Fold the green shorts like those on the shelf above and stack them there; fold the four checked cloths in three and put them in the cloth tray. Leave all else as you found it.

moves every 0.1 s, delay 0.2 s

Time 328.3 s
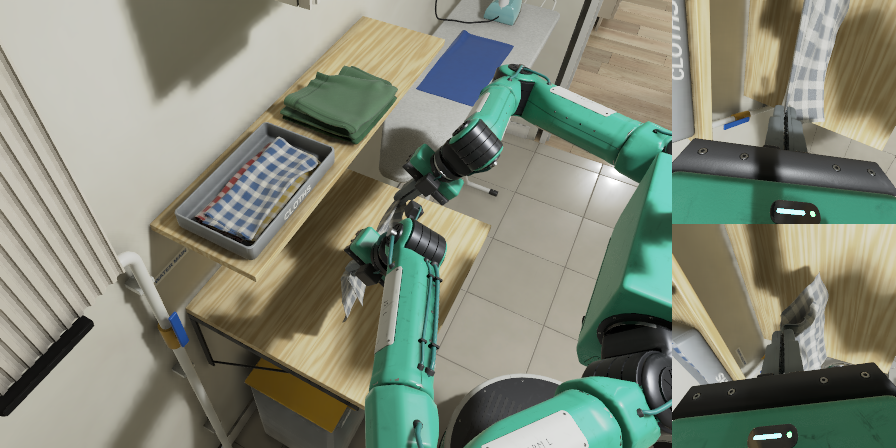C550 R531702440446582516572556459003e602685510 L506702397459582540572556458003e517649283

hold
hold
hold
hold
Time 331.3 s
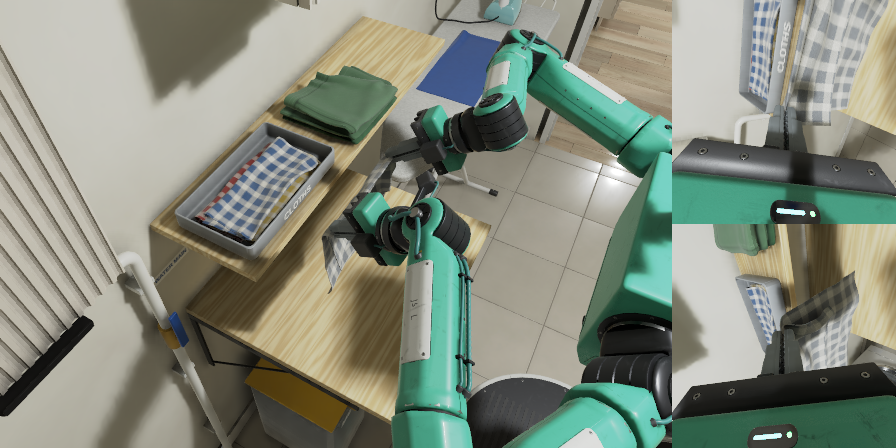C550 R522664436422556529549582472003e598659504 L497663393436556553549582472003e525644273

R491468499503500506500 L490467499503500506500
R489468501504500507500 L489468500503500506500
R487468502504500507500 L487469502504500506500
R485471505504500507500 L484471505504500507500
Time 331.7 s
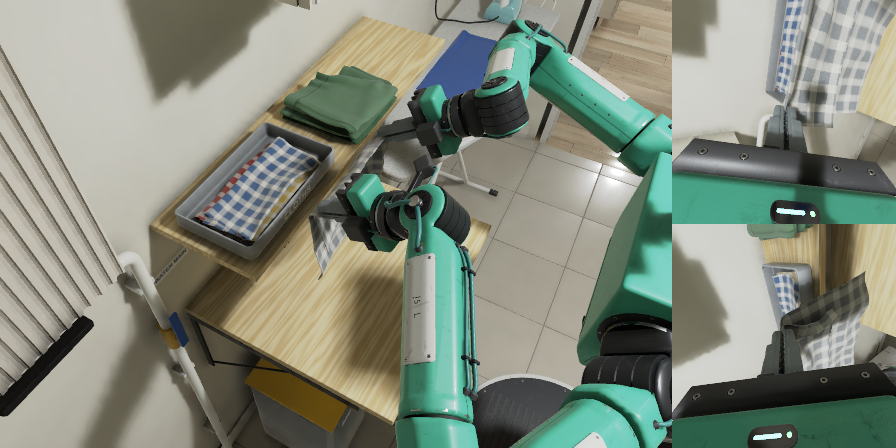C550 R517652436419549531543587475003e597652501 L492652393433549555543587475003e526642272

R482475508504500507500 L481474508504499507500e498494507
R478482512502500505500 L478482511e496493511
R476488515 L477487515501500502500e493494515
R475492517 L475493516e491496517
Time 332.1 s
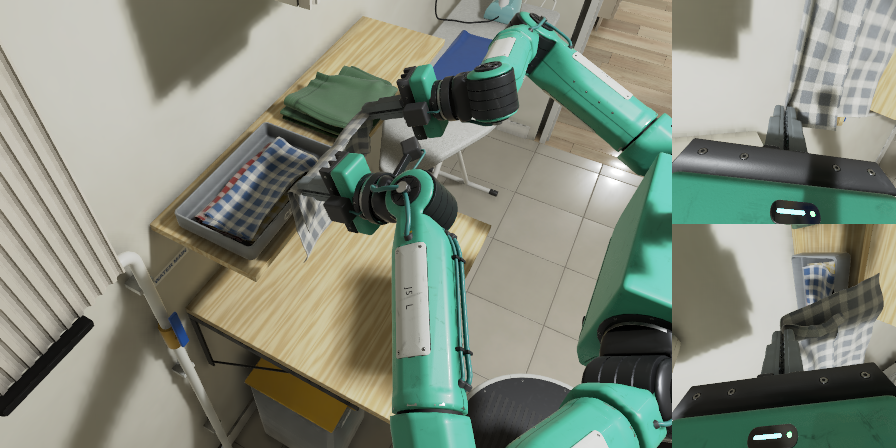C550 R509642439415541533536591479003e597648499 L484641396429541557536591479003e526640275

R474494517500500500500 L474494516500500500500e491495518
R475496516500500499500 L474496515499500499500e491496519
R475498516499500498500 L475498515499500498500e491496521
R475500516498500498500 L475501516499500497500e491496522
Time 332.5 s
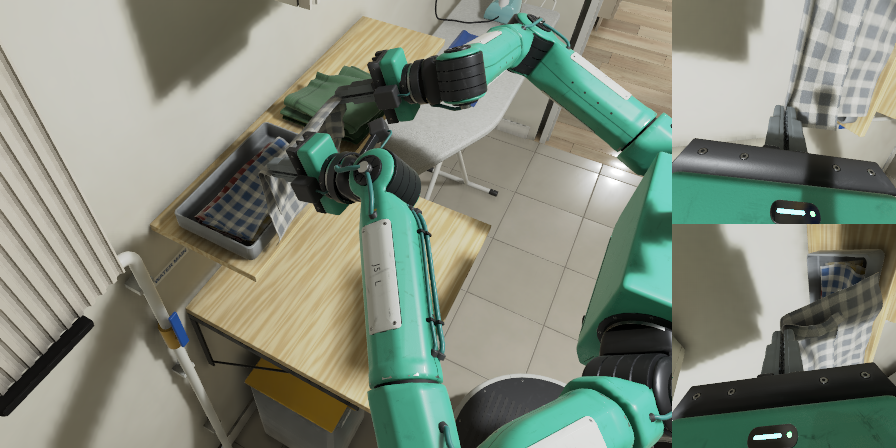C550 R495639447415542533537591479003e596649498 L470639403429542557537590479003e522638282

R476503516498500497500 L475503516498500496500
R477508516497500495500 L477507515497500496500
R477512515496500494500 L478512514497500495500
R478515514496500495500 L479515513497500494500
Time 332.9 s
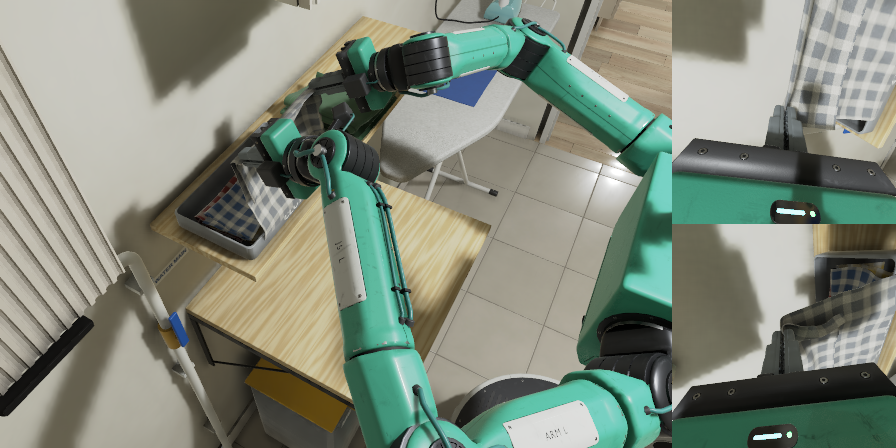C550 R484642453419549531543587475003e593650496 L459642410432549555543587475003e519636291

R479517513497500495500 L479517513496500494500
R480516514497500495500 L479516514496500495500
R479515514497500494500 L479515514497500495500e492501526
R479515514497500494500 L479514514497500494500
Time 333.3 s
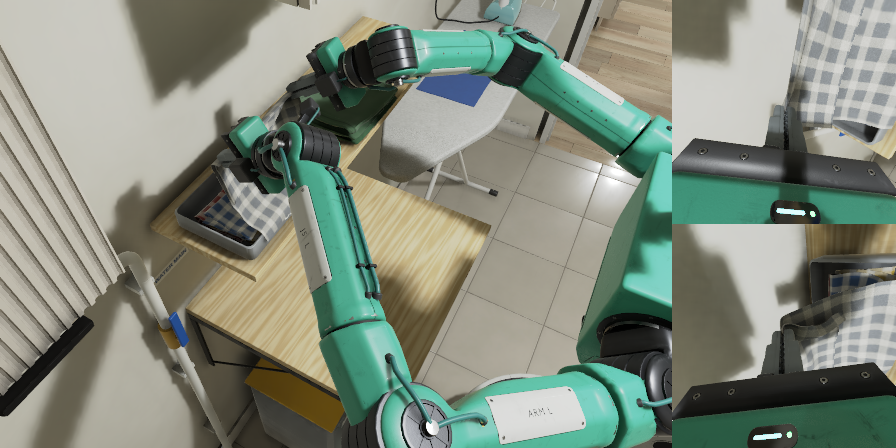C550 R474649459423557529549582471003e589653493 L449649416437557552550582471003e515637300

R479515514497500495500 L478514513497500494500
R478514514497500495500 L478515513497500495500
R478514514496500495500 L478514514497500495500
R478513514496500495500 L478514514497499494500
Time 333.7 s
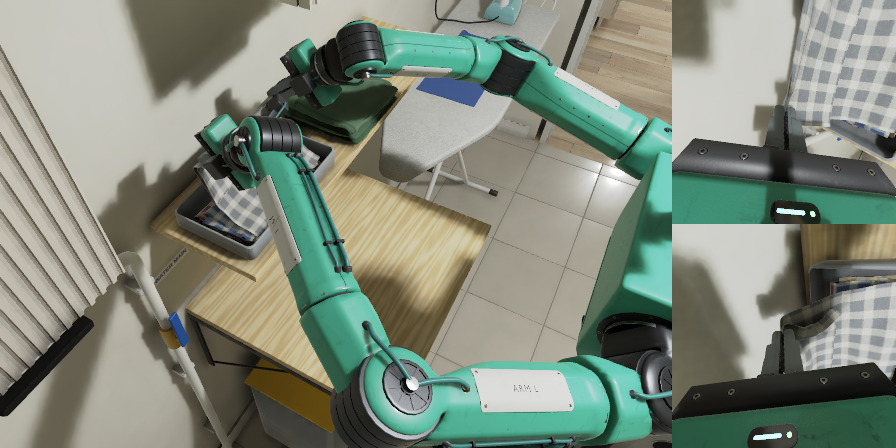C550 R465655464427564526556577468003e584655487 L440655421442564550556576468003e512639311

R479512514497500495500 L479513514497499495500
R481510512498500495500 L482511512497500496500
R485507510498500496500 L485508509497500496500e498505532
R490504507498500497500 L489505507498500497500e500503527
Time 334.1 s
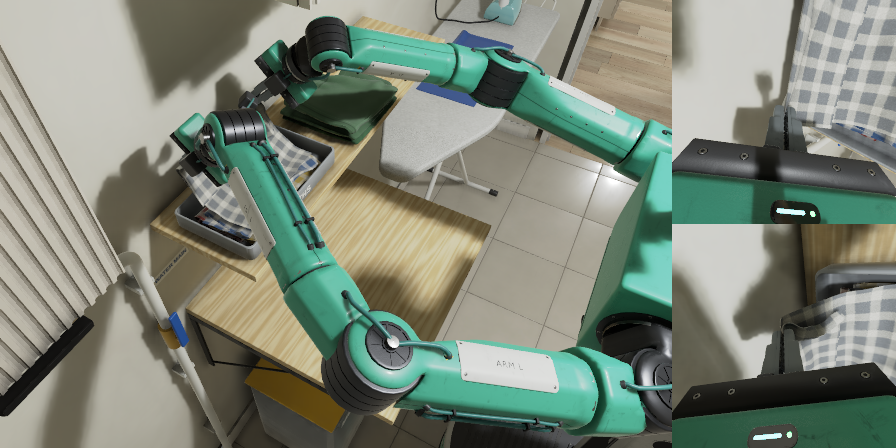C550 R455661470433571523562570464003e579655476 L431661427447571547562570464003e510642324

R494503505499500498500 L494504506499500498500
R499502503 L498502503
hold
hold
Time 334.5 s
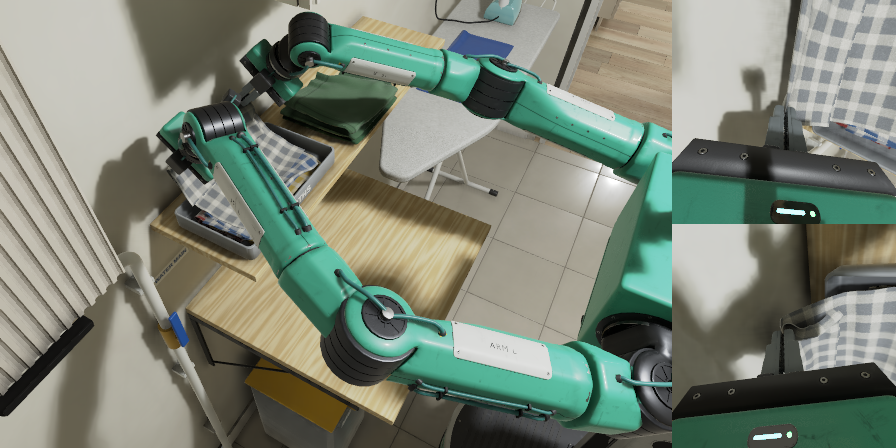C550 R451663472435573521564567463003e575653468 L426664429450574545564567463003e510643331

hold
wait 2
R504499500 L501498500
hold
R504499501
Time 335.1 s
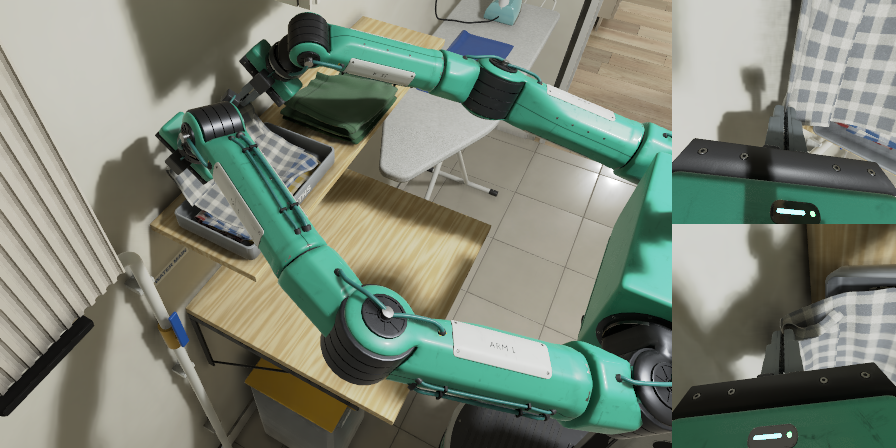C550 R451663472435573521564567463003e576654469 L426663429449573545564567463003e510643331

hold
L502498500
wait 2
R505499500 L504498499
R507498499499500499500 L506498498499500500500
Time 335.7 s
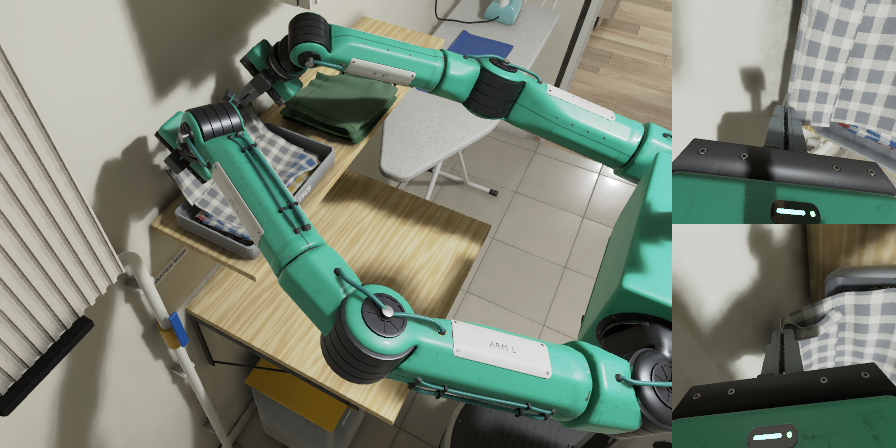C550 R451663472435573521564567463003e576654469 L426663429449573546564567463003e510643331

R509498497 L509497496499500499500
R511498496500500499500 L511497495
R512498495500500498500 L513497494499500499500
R514499494499500498500 L514499493
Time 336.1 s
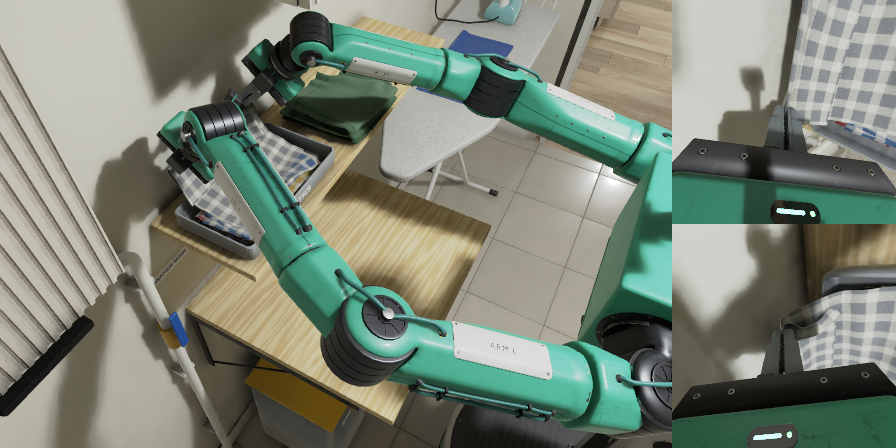C550 R453663471436574521564567462003e577654472 L428663428450574545565566463003e510642329

R515501493498500498500 L515501493499500498500
R515503494498500498500 L515502493499500498500
R514504494499500498500 L515503494498500498500
R514505494499500498500 L514505493498500498500
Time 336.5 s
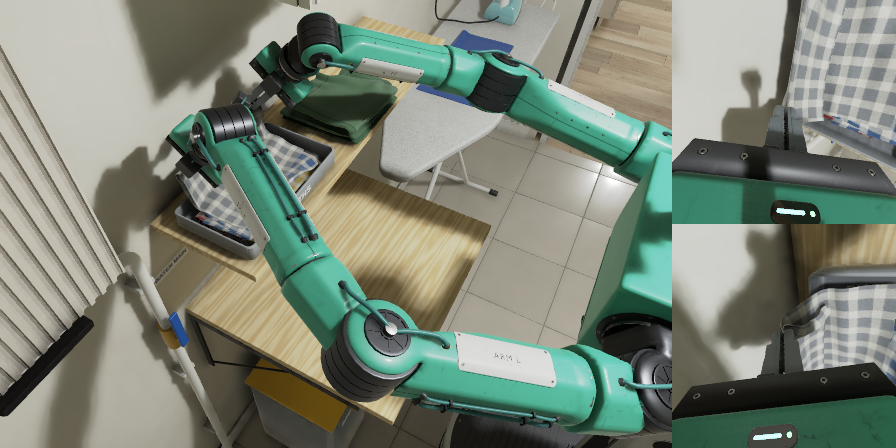C550 R459663468438576520566564461003e579655477 L434663425452576544566564462003e510641323

R514506494499500498500 L514506493499500498500
R513507494499500498500 L513506493e500501492
R513508495499500498500 L513507493499500499500e500501493
R513509495499500498500 L513508494499500498500e500501495
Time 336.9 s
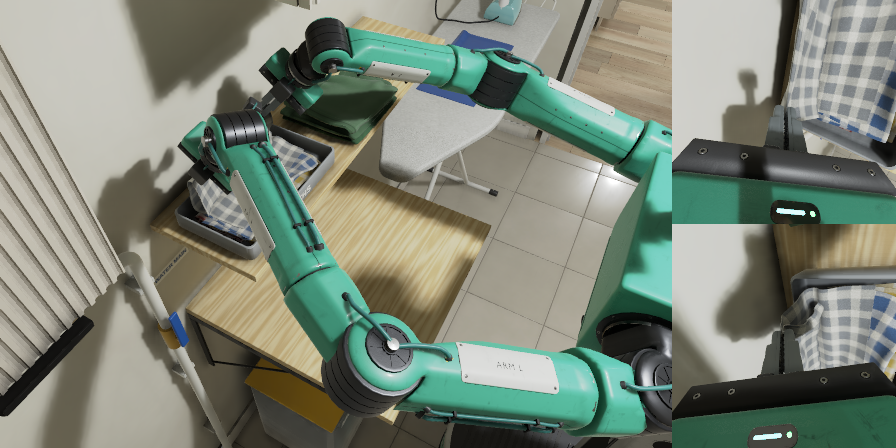C550 R463666466440577519568562461003e581657481 L439666422454578543568562461003e510641318

R512509495499500498500 L512509494499500498500
R512509495499500498500 L512508494499500498500
R512508494498500498500 L512508494498500498500
R512509495498500497500 L512508494498500497500
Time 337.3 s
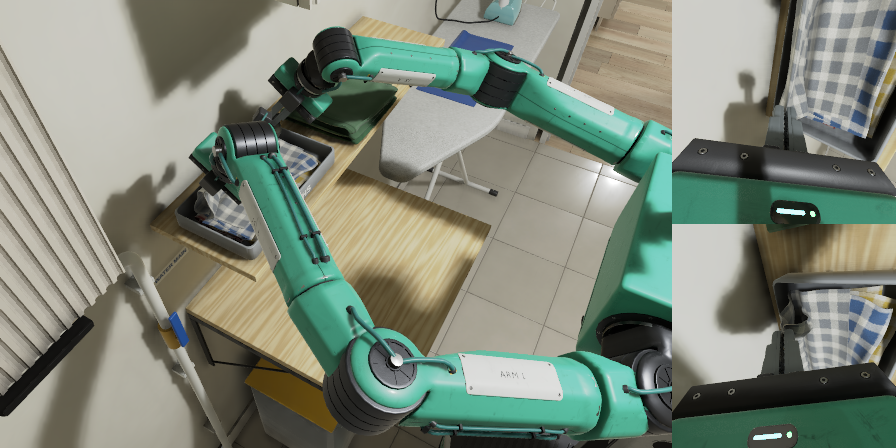C550 R468670463442579518569560460003e582659485 L444670419456579542569560460003e510642314

R513509495498500497500e500510503 L513509494498500497500
R512509495498500497500 L513509494498500497500
R512509495499500497500 L513509494498500498500
R512508494499500497500 L513508494498500498500
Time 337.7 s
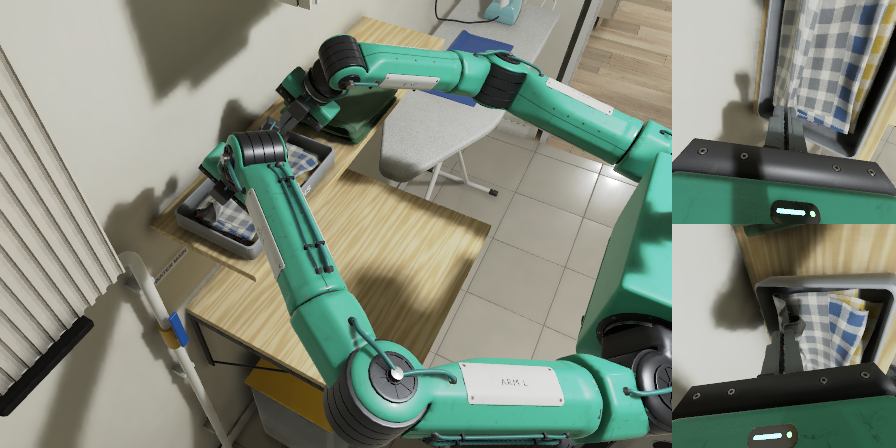C550 R472675460445582515572556458003e583663487 L448674416459582540572556458003e511643311

R513508494498500497500 L513508494499500497500
R513508495498500497500 L513507494499500497500
R511507496498500498500 L511507495498500498500
R509505496499500498500 L510505495498500498500
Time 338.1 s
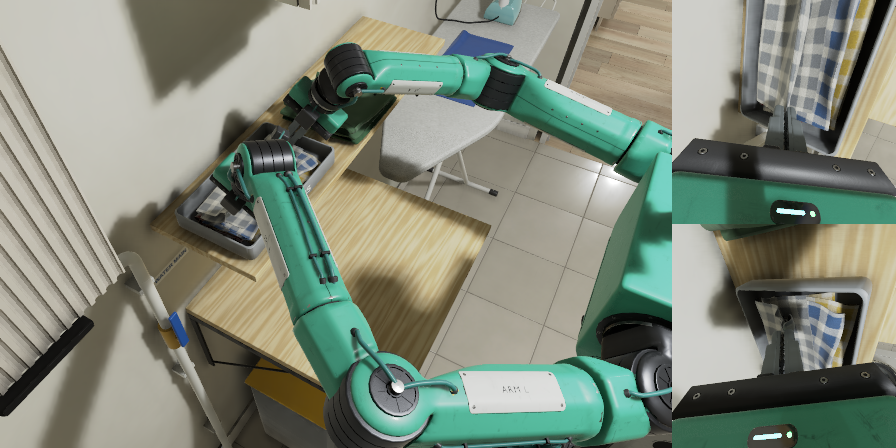C550 R476678458448584514574553457003e584665489 L452678414462584538573553458003e511644307

R508504497499500498500 L508504497
R506503498 L506502498e500499501
hold
hold
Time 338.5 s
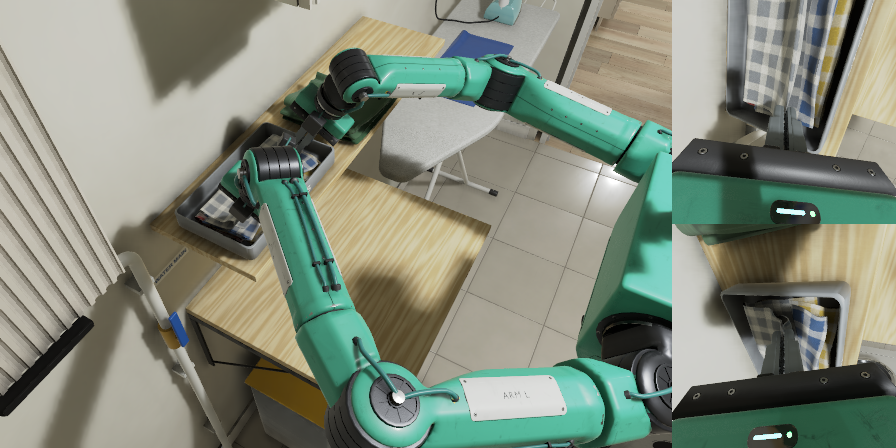C550 R479681456450586513575550457003e585666490 L456681412464586537575550457003e511644306

L502498500
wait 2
L502499500
hold
R501498500
hold
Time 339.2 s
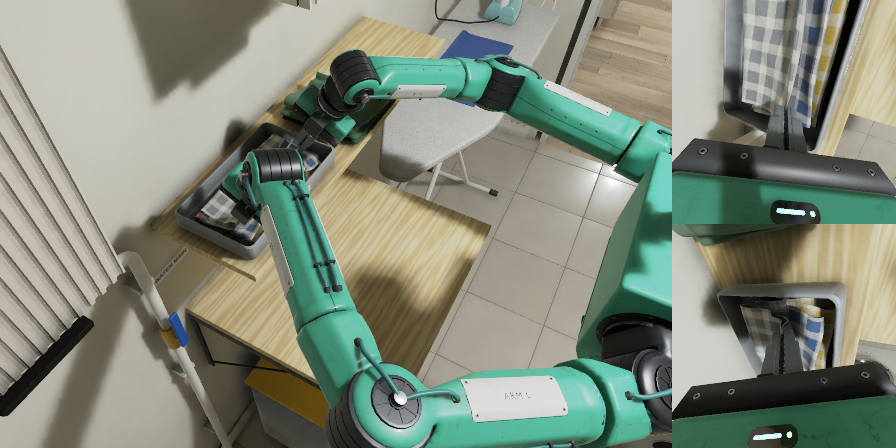C550 R479681456450586513575550457003e585666490 L456681412464586537575550457003e511644306

hold
hold
R503500500 L502499500
R504501500 L503500500
R505502499501500501500 L504502499
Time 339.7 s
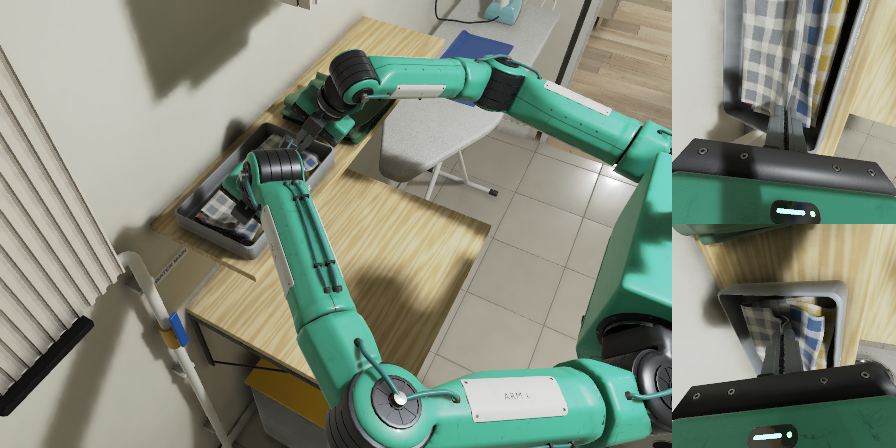C550 R479681456450586513575550457003e585666490 L456681412464586537575550457003e511644306

R505503499 L505503498501500501500
R505504499501500501500 L505503498
R505503499 L505503498501500501500
R505502499500500501500 L505502499
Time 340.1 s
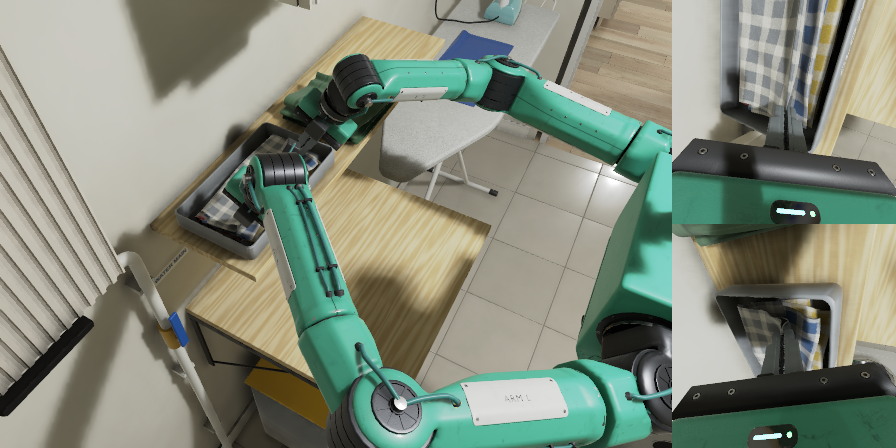C550 R480683455449585514574552457003e585667492 L457682411463585538574552457003e511645304

R504501500500500501500 L504501499500500501500
R503501500 L502500500
hold
hold
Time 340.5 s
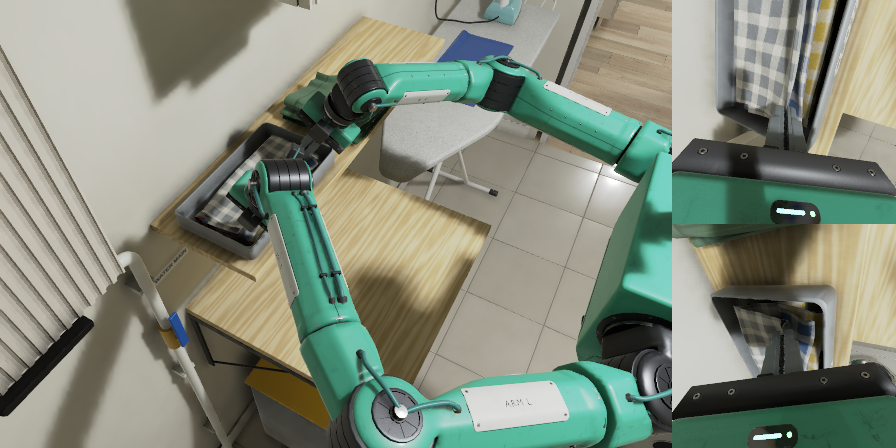C550 R481684455448584514574552458003e586668493 L458683411462584538574552457003e511645302

hold
R502498500500500501515 L502499500500500500515
hold
hold
hold
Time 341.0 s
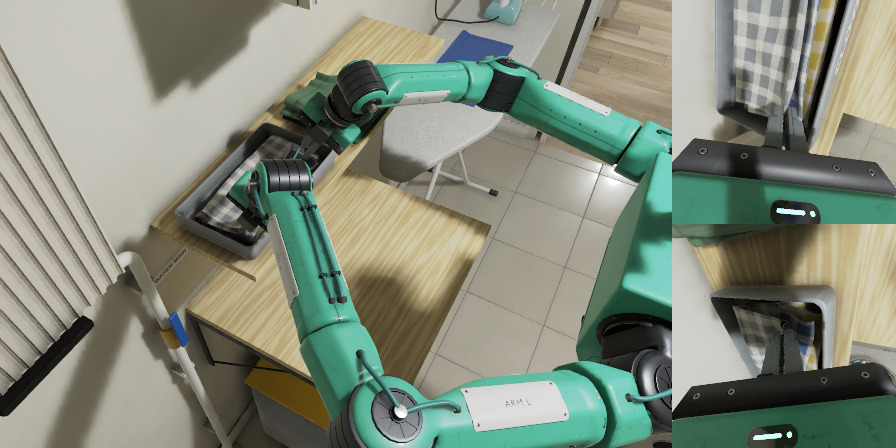C550 R481683455447584514573553458018e586668493 L458683410462584538574552457018e511645302

hold
hold
R504498499500500499500 L504497499
R506496498 L507495498
R508493497500501499500 L508492497
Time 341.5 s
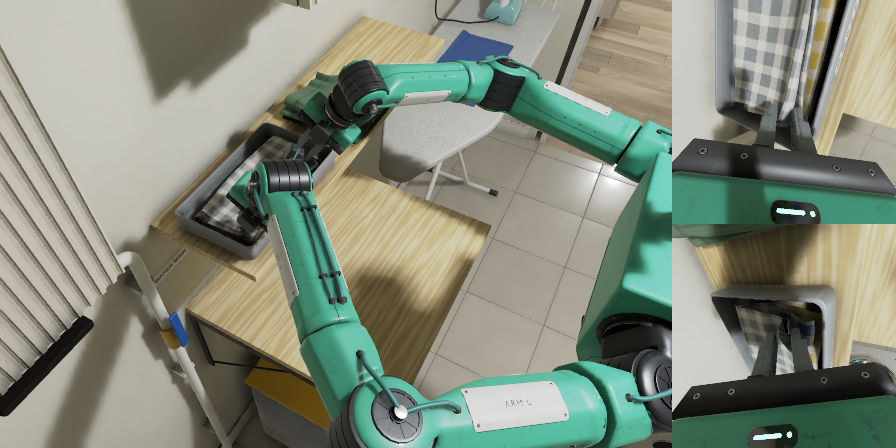C550 R481683455448584514574553458018e586668493 L458683410462584538574552457018e511645302

R509490497 L509490496499500499500
R509488496499500499500 L507488497
R508487497 L505487499
R505487498 L504487500
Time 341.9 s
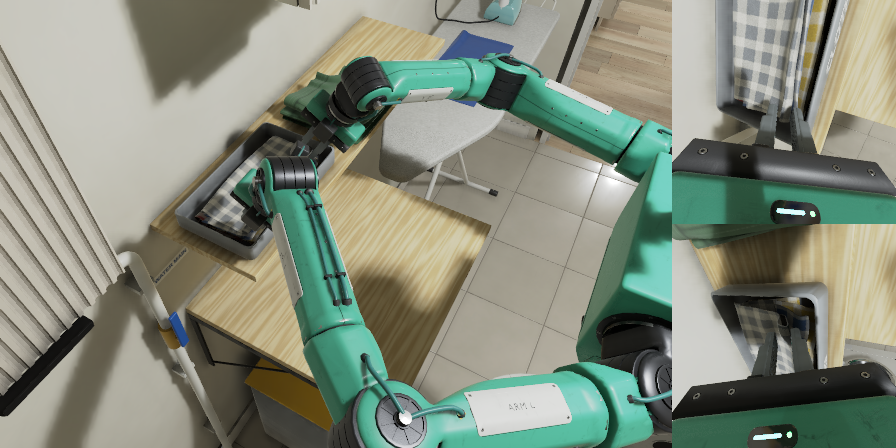C550 R485679453449585514574551457018e586666493 L461679409463585537574551457018e512644301

R504487499500500499500 L503487500499500499500
R503488499 L502488500e501494506
R503491500 L502491500e501495505
R502495500 L502495500e500498503
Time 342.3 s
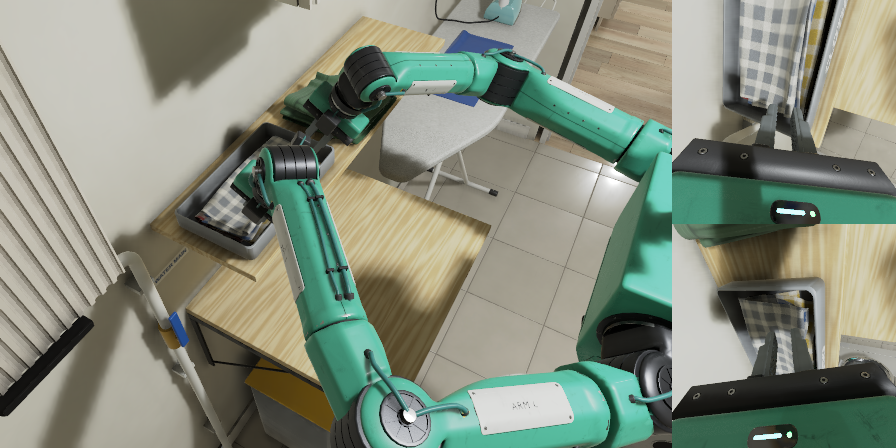C550 R485675452450586514575550457018e586663492 L461674409464586537575550457018e513642302

R502498501
hold
hold
hold
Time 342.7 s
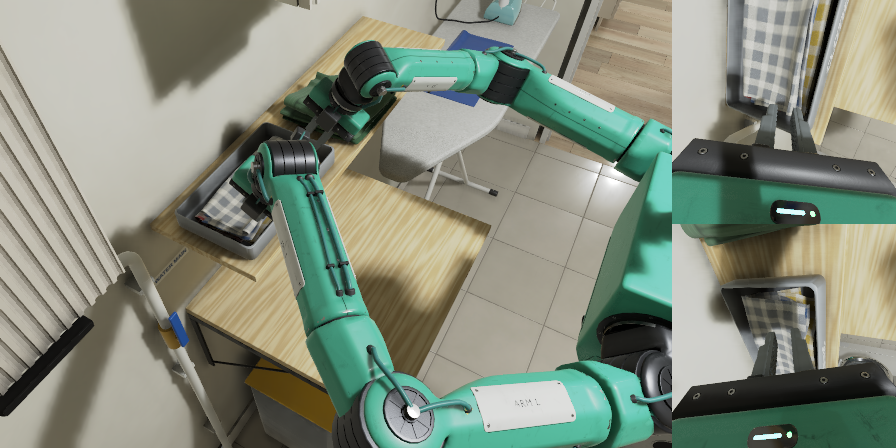C550 R486674452450586514575550457018e586662492 L461674408464586537575550457018e513641302

hold
R506496498499500500540 L506496498500500500540
R510492496500500500540 L509493496500500500540
R515488494500500501530 L514489493501500501534
R520487492 L518488490
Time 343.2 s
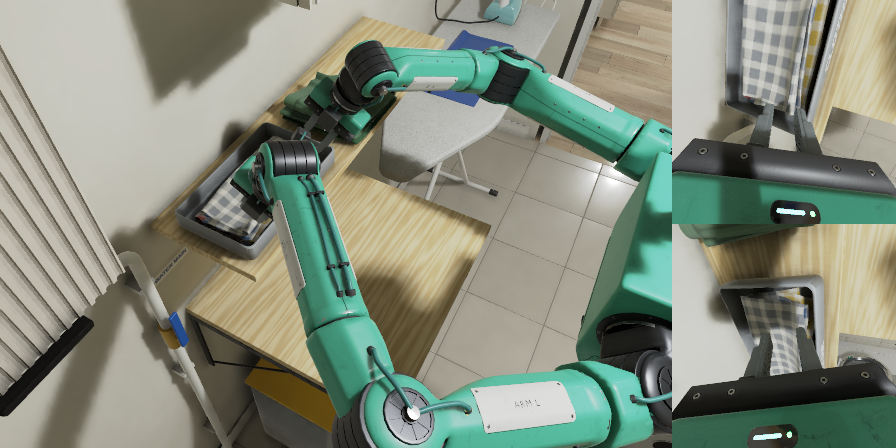C550 R488672451450586513575550457060e587662492 L463673407464586537575550457058e514641301

R527489492501499501500 L523489486501499501500
R533492492 L526492483501498500500e508497481
R537495496502499501500 L527495482501496500500
R538497500502499501500e513504516 L527497481501495500500
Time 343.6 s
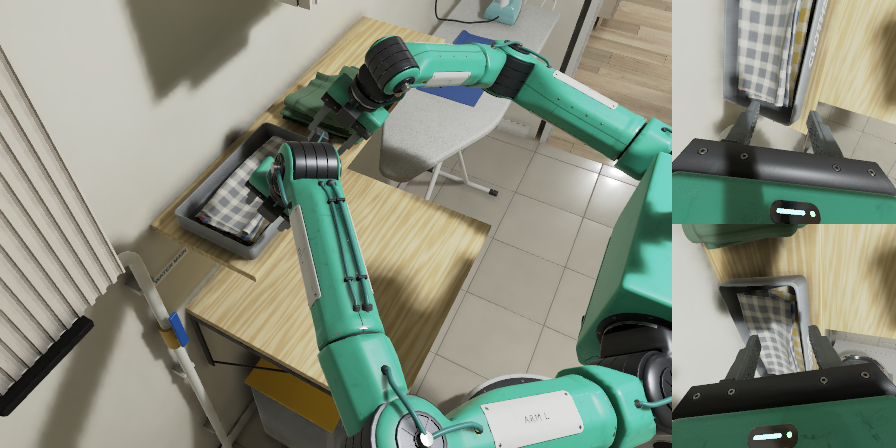C550 R497669448449585514575552458060e590660496 L471669402462585538575552459060e516640293

R538499504503498500500e514506517 L525498482501495500500
R538499506503498499500e519497519 L523498482502496500500
R538498508503499499500e524489521 L522499483502495499500
R538499510502499500500e525490520 L521499483501495499500
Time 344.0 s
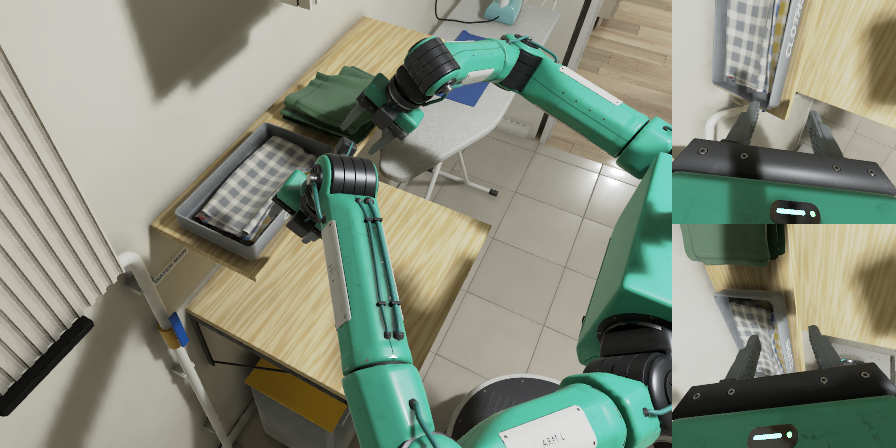C550 R513668449448584516575554462060e597661504 L481668394460584537577553465060e520640284

R538500511502499499500e526495521 L520499484501496499500
R537501513501498498500e529488519 L520500485501496499500
R536502513501498498500e529490518 L519501485501496499500
R536502513501499498500 L518502485501496499500
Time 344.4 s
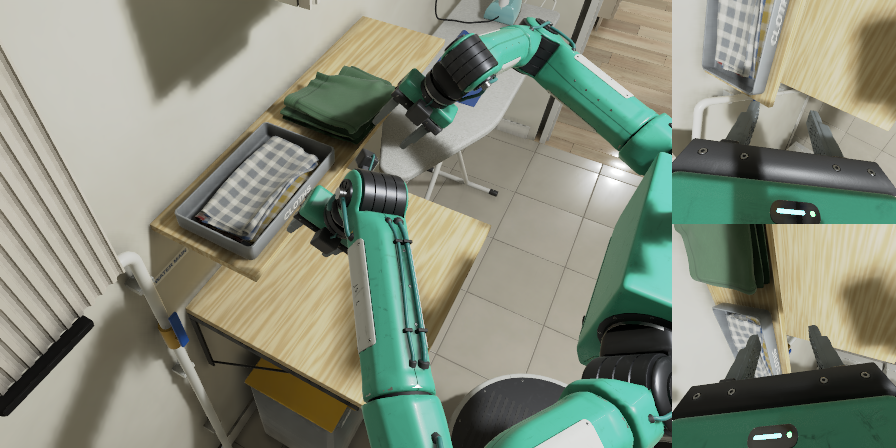C550 R528668453448584518576555465060e609656513 L489669387458583536580552472060e523642276

R536503514501499498500 L517504486501496499500
R535504515501498498500 L516505486501496499500
R534506517501498498500 L516505487501496498500
R534507518501499498500 L515505488501496498500
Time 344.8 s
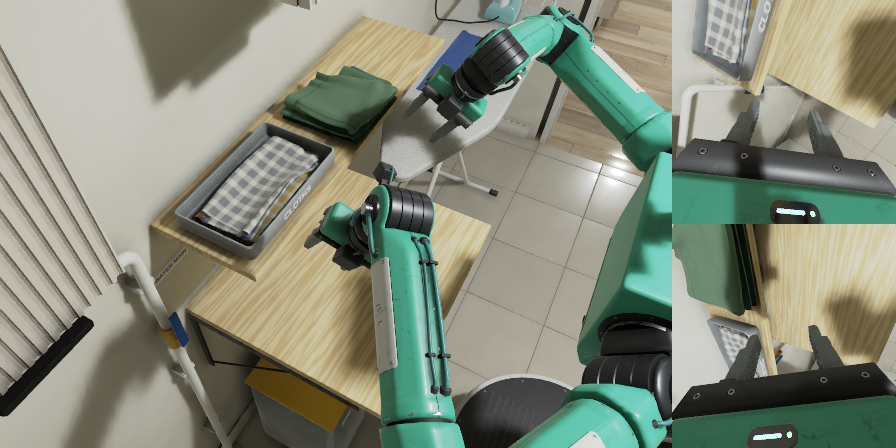C550 R542670459449584518578554468060e621656520 L496671380457583535583552478060e526644271

R533507519501499498500 L514507488501496499500
R533507519501499498500 L513508489501496499500
R531508520501499498500 L512508490501496499500
R530508520501499498500 L511508490501497499500
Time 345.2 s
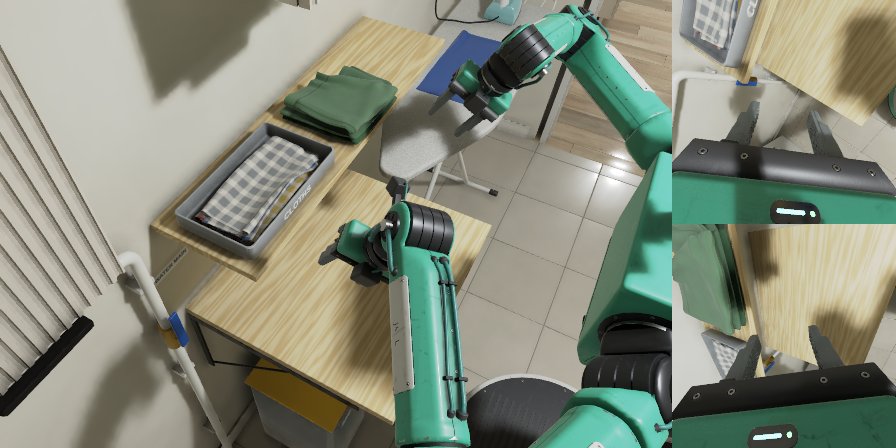C550 R556673467451585518580552470060e634660527 L502674375457584534585550483060e528648266

R526508519501499498500 L509508492501497499500
R521506516 L506507494501497499500
R516504512500499499500 L504505495
R511503508 L503503496
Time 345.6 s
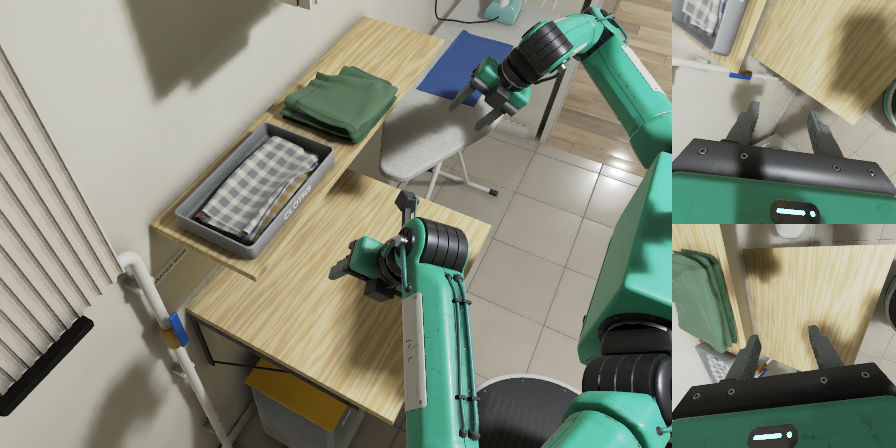C550 R568677475453586519581551472060e648664531 L505678372457584534586549489060e530650263

R506502504 L503501498500499500500
Le501496501
L501500500500500500500
hold
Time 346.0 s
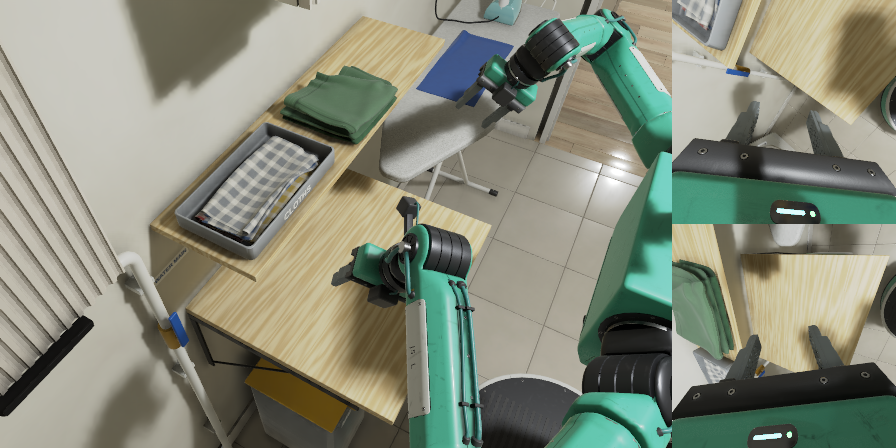C550 R570678477453586518582550472060e652666532 L506678371456584533586549490060e531651262

hold
hold
hold
R501499499 L501499499
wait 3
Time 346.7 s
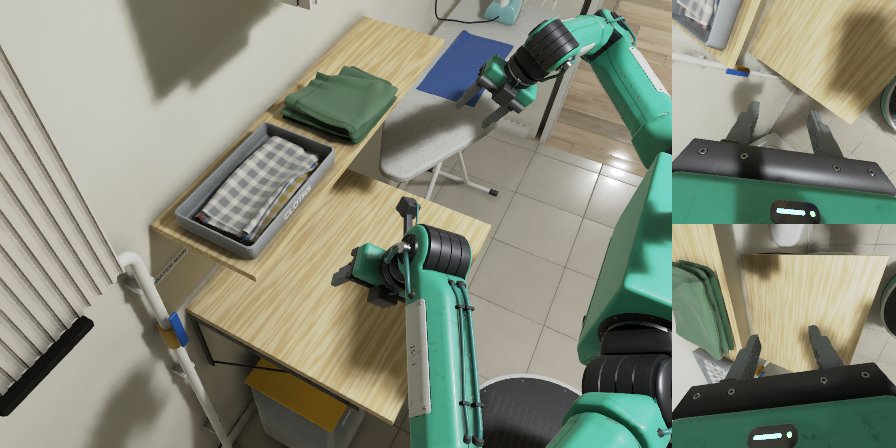C550 R569677477453586518582550472060e652665532 L505679371457584533586549489060e531651261

R501500500
hold
hold
hold
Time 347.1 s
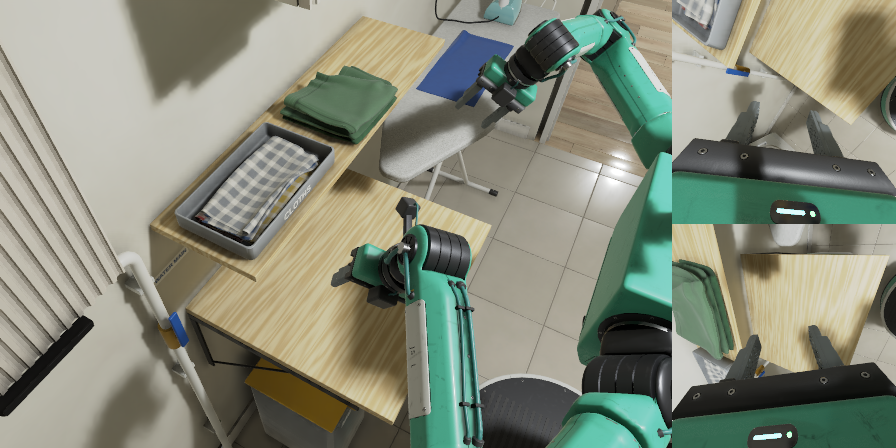C550 R569678477453586518582550472060e652666532 L505679371457584533586549489060e531651261

hold
hold
hold
